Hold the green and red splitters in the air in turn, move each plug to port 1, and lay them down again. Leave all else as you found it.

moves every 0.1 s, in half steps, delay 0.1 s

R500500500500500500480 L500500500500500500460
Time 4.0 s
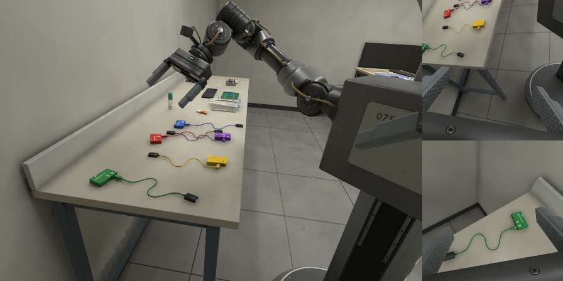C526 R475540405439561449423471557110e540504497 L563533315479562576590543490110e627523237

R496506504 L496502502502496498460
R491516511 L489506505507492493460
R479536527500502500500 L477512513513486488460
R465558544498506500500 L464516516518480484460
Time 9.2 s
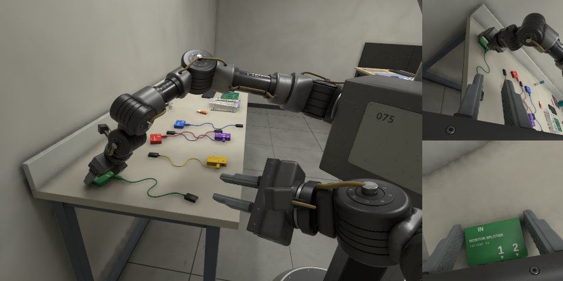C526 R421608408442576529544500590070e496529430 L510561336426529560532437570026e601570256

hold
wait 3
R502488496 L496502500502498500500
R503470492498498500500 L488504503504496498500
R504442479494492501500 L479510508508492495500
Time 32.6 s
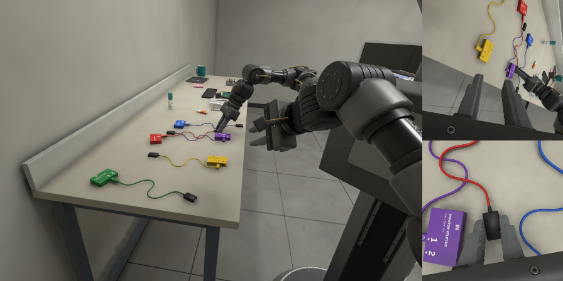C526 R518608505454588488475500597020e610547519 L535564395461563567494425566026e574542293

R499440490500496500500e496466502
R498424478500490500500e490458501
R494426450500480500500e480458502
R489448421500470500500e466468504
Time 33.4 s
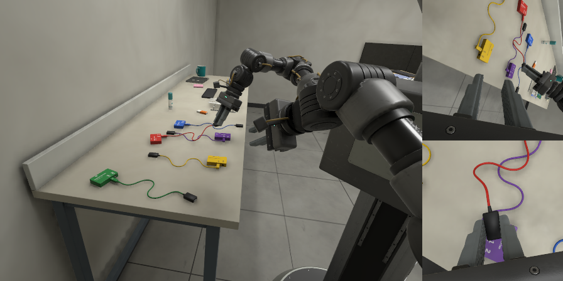C526 R515593481461589475445499584020e599538521 L535564395461563567494425566026e574542293

R489538407498462500500
R492560428498472500500
R495568456500482500500
R498558478500492500500
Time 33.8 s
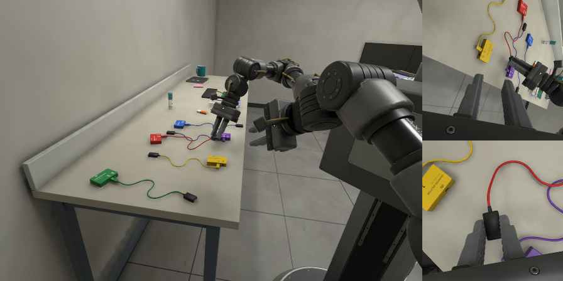C526 R513603466466588467430500571020e588542522 L534564395461563567494425566026e574542293

R501540494
R502524498500500500514
R502512500
R500504500
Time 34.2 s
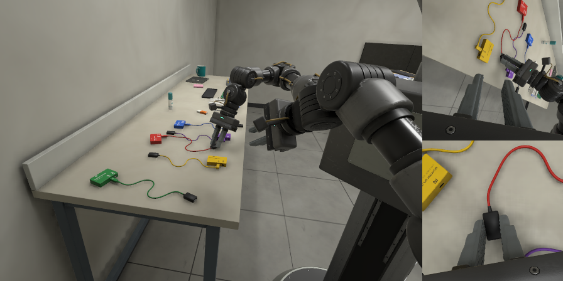C526 R513609465467588467429500570027e587544522 L535564395461563567494425566026e574542293

hold
hold
hold
R500488500
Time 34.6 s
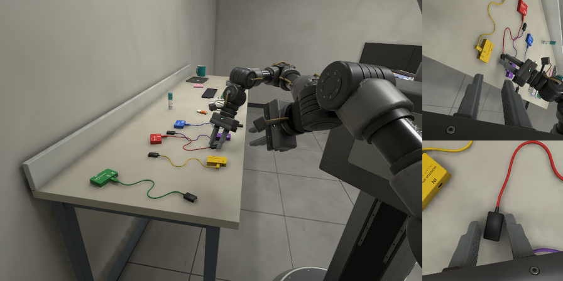C526 R513609465467588467429500570034e587544522 L535564395461563567494425566026e574542293

R500474500
R496448500e498484502
R488430503498504502540
R459430509495512507540
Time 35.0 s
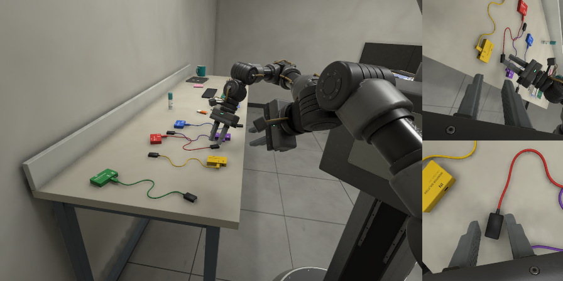C526 R512600466466588467429500571034e587541522 L535564395461563567494425566026e574542293

R428444518493522513540
R404470525492528517540
R396490528490532517536
R394502528490534519500
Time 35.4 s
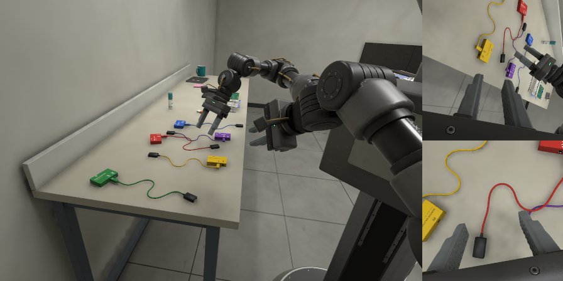C526 R497593470453583469442498582082e582541522 L535564395461563567494425566026e574542293

R394504528490534519500e458530499
R395504530490534519500e459530495
R395502530490534519500
R401504529492532519500
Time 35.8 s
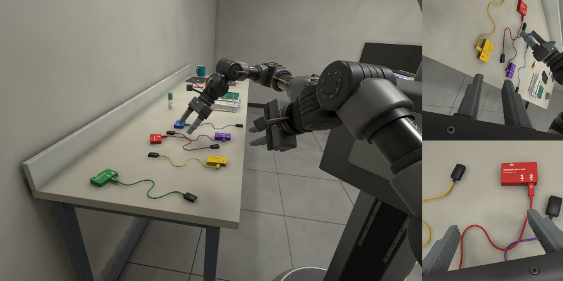C526 R476594475438574475462499592090e574546521 L535564395461563567494425566026e574542293

R412502526494528517500
R432500520495522513500
R457500513497516508500
R479500506499508506500
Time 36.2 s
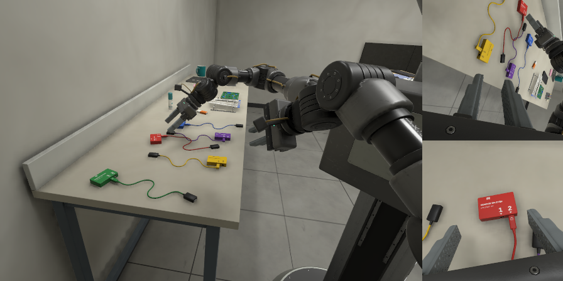C526 R462594479429568483476500597090e567548519 L534564395461563567494425566026e574542293

hold
hold
hold
hold
R492504497500500496494
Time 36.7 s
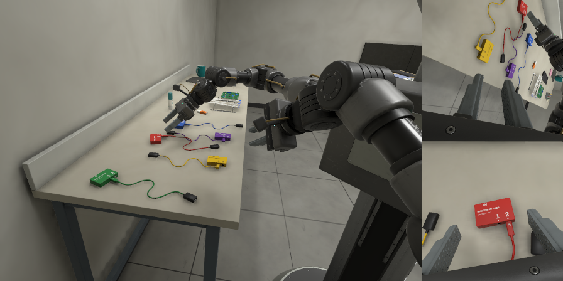C526 R461594479428567483477500597090e567548519 L535564395461563567494425566026e574542293

R483512496501500492500e469504491
R465524492502502486500
R452536489504502481500
R448544488504502483500
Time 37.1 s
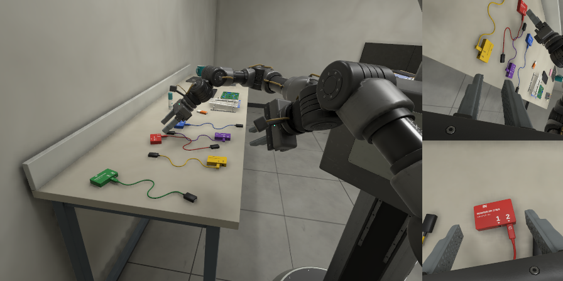C526 R457597478432571484478500598084e557547516 L535564395461563567494425566026e574542293

R454544487505500487500
R465538492
R475530495
R482522498
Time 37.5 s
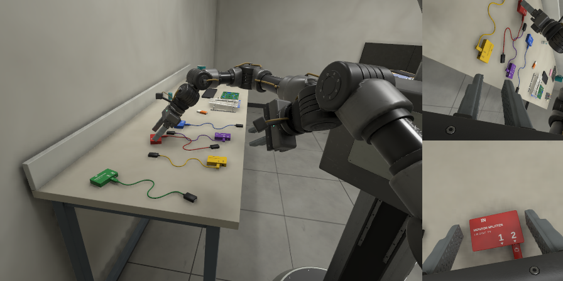C526 R448606476438577486478500598084e547546512 L534564395461563567494425566026e574542293

R488516497
R494508497
R498502498
hold
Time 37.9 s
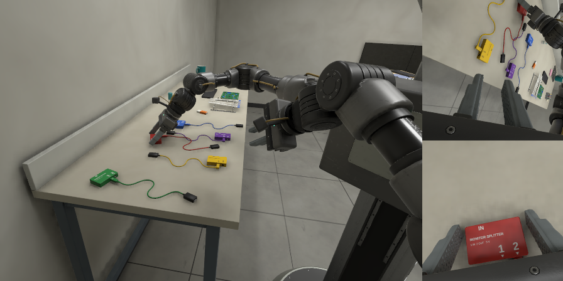C526 R446608476437577486478500598084e545546511 L534564395461563567494425566026e574542293

R500500500500500500475
hold
hold
hold
hold
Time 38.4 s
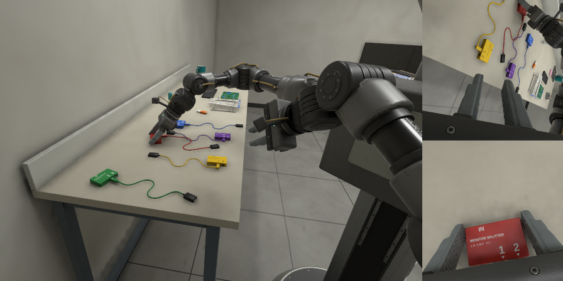C526 R446609476437577486478500598069e545546511 L534564395461563567494425566026e574542293

hold
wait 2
R502486496 L498502500502498502500
R503472492 L494504501504496502500
R506446481498500500500 L488510499506492503500
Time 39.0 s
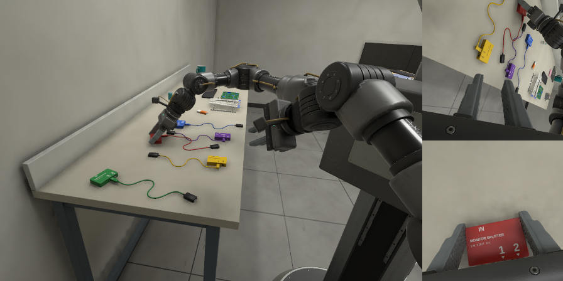C526 R446606475437577486478500598069e545546511 L534564395460562568494424565026e574543293

R509428469496498498500 L482516500509488505500
R510420443496498498500 L478522500511486507500
R507428421494498497500 L474524501515484508500
R503450397494498497500 L472526499515482508500
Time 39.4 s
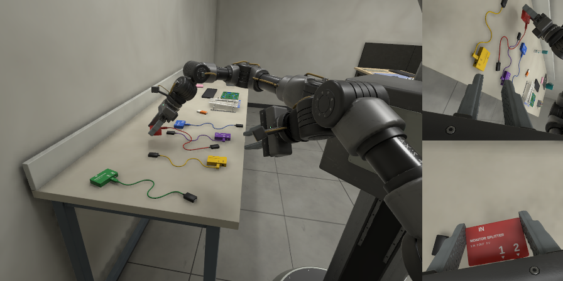C526 R448593466438577483477503597069e543544510 L530568395451555568492420559026e575551292

R499472387492496497500 L472526499515482508500
R499488379492496497500 L472526501515482508500
R503494383492496497500 L472526501515482508500
R513496380490496497500 L472526501515482508500
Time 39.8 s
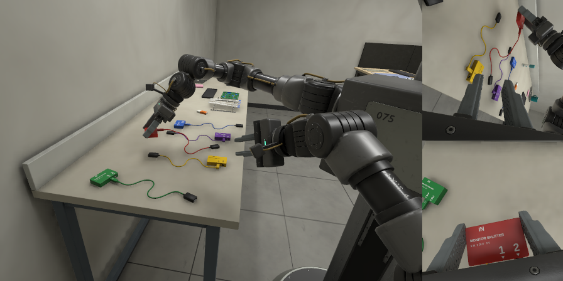C526 R448589444440577478475509597069e532543502 L524573396441545567490414550026e576563291

R523496383490494497500 L472524499515482508500
R540496387490494497500 L472524501515482508500
R552494391490494497500 L472524501515482508500
R565496400488496497500 L470526501515482508500
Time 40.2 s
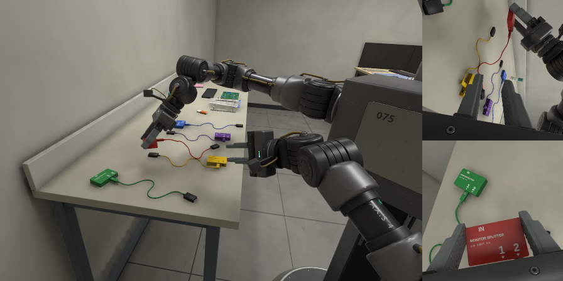C526 R455588422442576471473515595069e524542495 L519578396431536563489409540026e580575293

R574496405488496497500 L468526504515482508500
R581496414490496497500e475490471 L462528506513482509500
R586494420490494497500e472488469 L459526511513484509500
R585496432490494497500e472486467 L459524515511488507500
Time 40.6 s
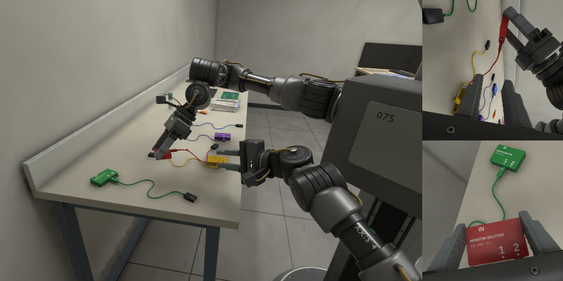C526 R470587405444574464470523593069e518541490 L511583397423527557490405531026e583586297

R580498443492496497500 L462520518509490505500
R560498459494498497500 L466512520
R539498473496498496500 L470510519
R519498486 L479506514
